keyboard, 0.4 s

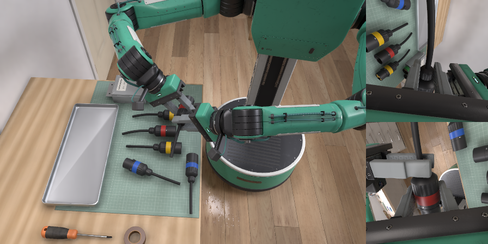R 9 668 551, 63 76 -15, -73 65 20, 40. L -9 667 508, -79 49 36, -48 -87 13, 22. Camera 891, 0 79 61, 100 0 0

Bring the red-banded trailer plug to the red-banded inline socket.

R> z20 L> d1 f1 x22
